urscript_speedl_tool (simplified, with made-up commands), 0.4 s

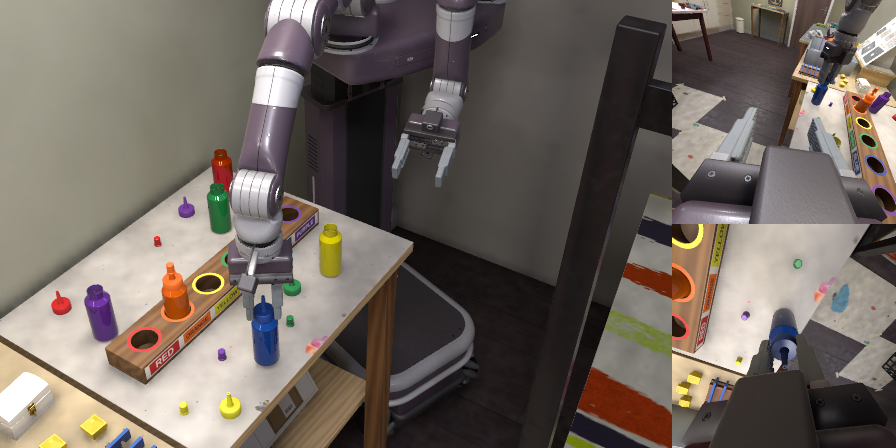R -115 870 892, -1 100 0, 100 1 7, 32. L 145 785 1149, -33 26 -91, -94 -1 34, 68. Base. Camera 997, 0 62 79, 100 0 0

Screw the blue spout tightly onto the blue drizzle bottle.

right: speedl(in_tool([0.053, 0.080, -0.075, -0.01, 0.00, -1.60]), a=5)
right: rq_move(195)
left: speedl(in_tool([0.000, 0.000, -0.002, 0.00, 0.00, 0.00]), a=5)
left: rq_move(70)
set_base([0.000, 0.000, 0.000])
